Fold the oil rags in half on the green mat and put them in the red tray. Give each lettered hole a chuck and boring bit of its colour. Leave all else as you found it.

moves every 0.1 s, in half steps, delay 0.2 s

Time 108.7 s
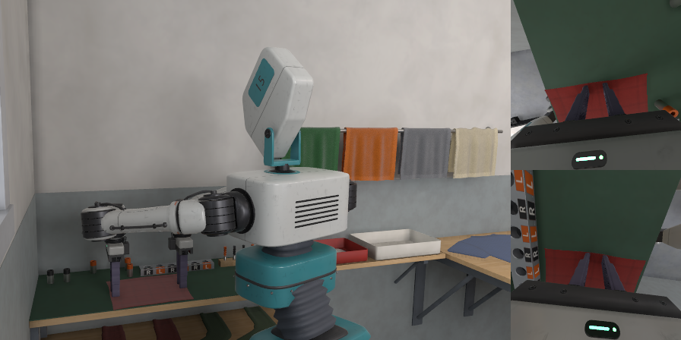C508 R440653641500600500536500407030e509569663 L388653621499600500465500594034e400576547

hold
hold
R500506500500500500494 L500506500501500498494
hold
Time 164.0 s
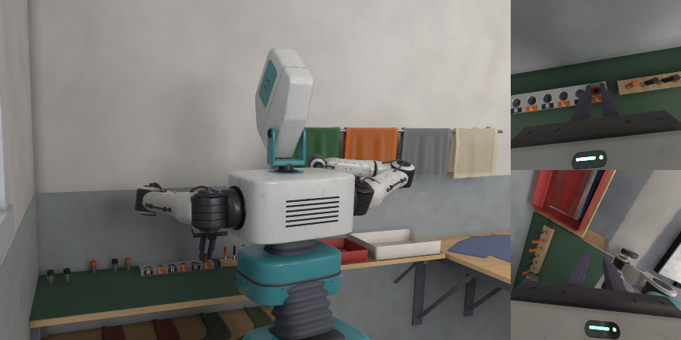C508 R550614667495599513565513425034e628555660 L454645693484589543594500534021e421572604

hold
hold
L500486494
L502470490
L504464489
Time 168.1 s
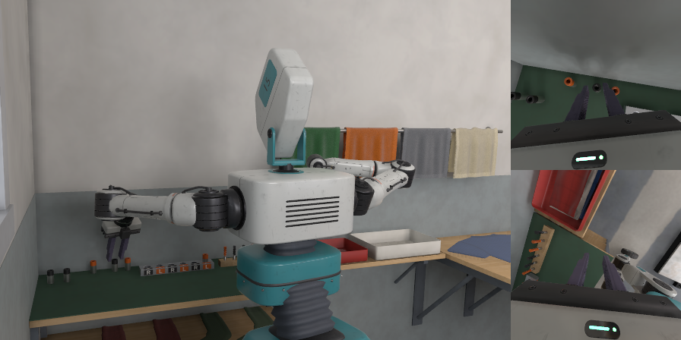C508 R550614667495599513565513425034e628555660 L372642675472588537579499562035e400570576

L499508502
L500500500
hold
L500500500500500500465
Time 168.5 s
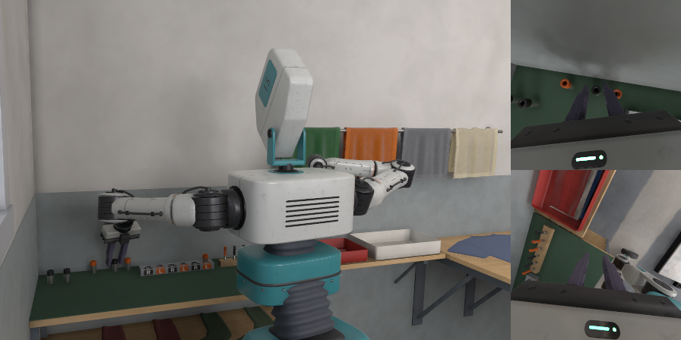C508 R550614667495599513565513425034e628555660 L371646676471588537579500562035e401572578

L500500500
hold
hold
hold
hold
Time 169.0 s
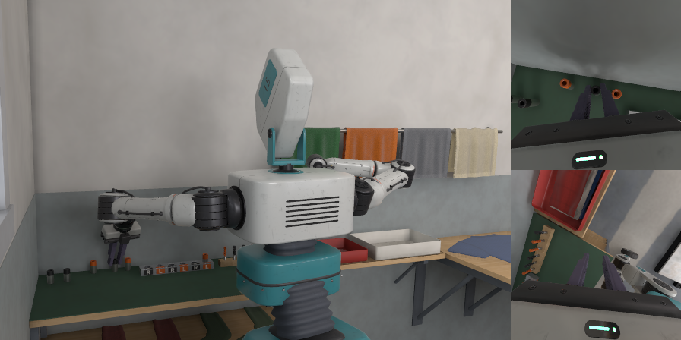C508 R550614667495599513565513425034e628555660 L371646676471588537579500562023e401572578

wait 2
L501486498500498500500
L501472496
L503466493
L506470490
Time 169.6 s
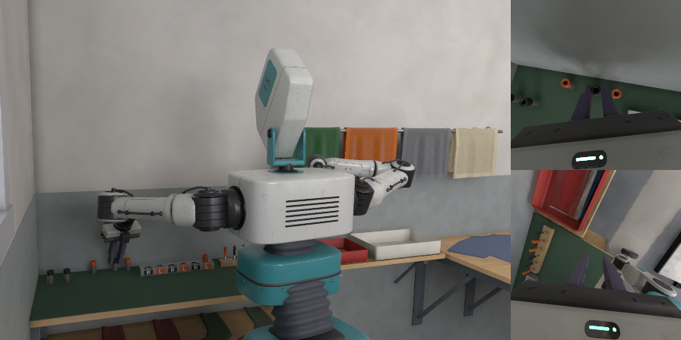C508 R550614667495599513565513425034e628555660 L371644676471588537578500562021e401572578

L514472486
L524476481500502500500
L536480478500506500500
L545484479500506500500
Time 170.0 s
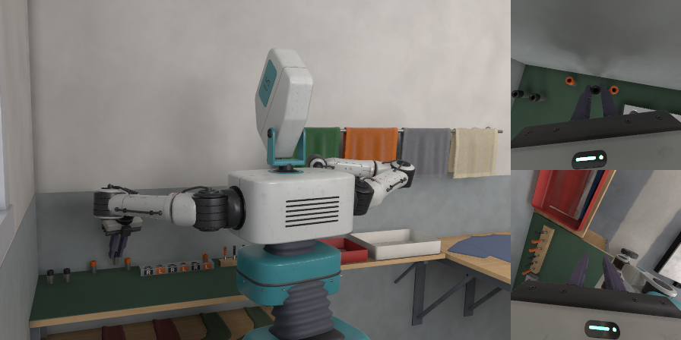C508 R550614667495599513565513425034e628555660 L374638673471588537578500562021e399569575

L546490487500506500500
L546494498498506499500
L545498506498506499500
L547500512500508500500
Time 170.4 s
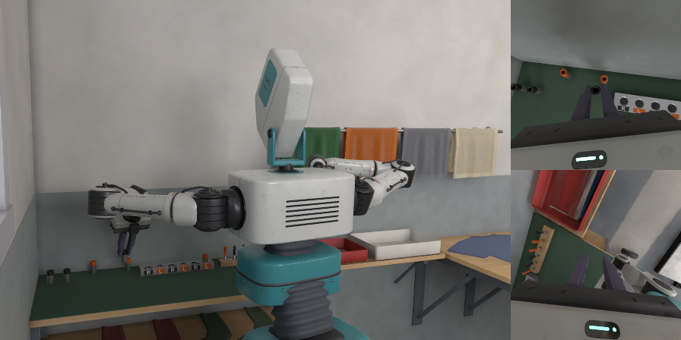C508 R550614667495599513565513425034e628555660 L383635670472588538581500559021e397567569

L551500513500508500500
L553500512500508500500
L554500514500508500500
L558500516500508500500
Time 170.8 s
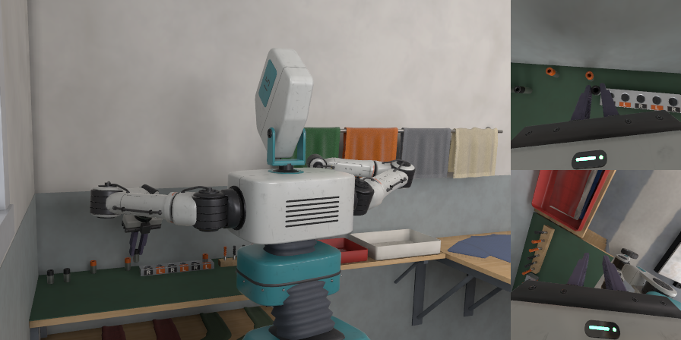C508 R550614667495599513565513425034e628555660 L392635672474588539584500555021e398567572

L560500517500508500500e510494525
L561500519501506498500e513494528
L561502519501506498500e513498528
L560502517500508500500
